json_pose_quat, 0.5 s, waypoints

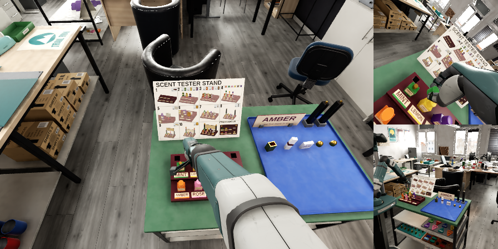R -27 559 154, 0 0 -100, -14 99 0, 11, tips 15 33 124, 20 59 125, 4 60 125. Base. Head 87 53. Camera -51 248 776, 3 61 -80, 100 -5 0
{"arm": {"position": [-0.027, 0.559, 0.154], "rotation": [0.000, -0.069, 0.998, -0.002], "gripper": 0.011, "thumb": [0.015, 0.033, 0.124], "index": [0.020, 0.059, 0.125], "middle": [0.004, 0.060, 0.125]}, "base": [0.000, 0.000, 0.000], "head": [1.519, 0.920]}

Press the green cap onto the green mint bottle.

{"arm": {"position": [-0.030, 0.559, 0.154], "rotation": [0.004, -0.067, 0.998, -0.002], "gripper": 0.000, "thumb": [0.018, 0.061, 0.111], "index": [0.020, 0.040, 0.117], "middle": [0.005, 0.048, 0.120]}, "base": [-0.034, 0.000, -0.001]}
